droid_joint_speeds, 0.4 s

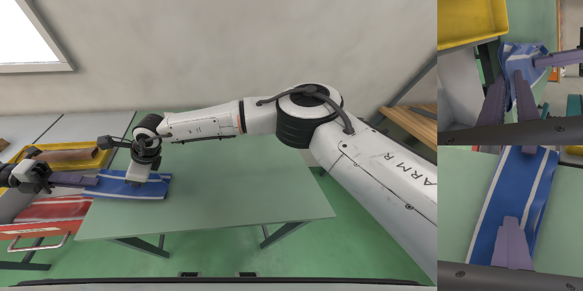R joints 91 -16 -106 70 -77 46 -14, 379 276 869, -4 50 -87, 100 8 0, 0. L joints 59 75 -93 56 163 -92 -36, 383 419 860, 7 -91 -41, 4 -41 91, 14. Torso joints 346. Base. Head 0 48. Camera 148 0 1313, 67 0 -74, 0 -100 0

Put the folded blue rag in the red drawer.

[0.00, 0.00, 0.00, 0.00, 0.00, 0.00, 0.00, 1.00, -0.19, -0.06, 0.25, -0.12, -0.08, -0.07, 0.01, 0.95, 0.001, 0.000, 0.000, 0.000, 0.00, 0.00]
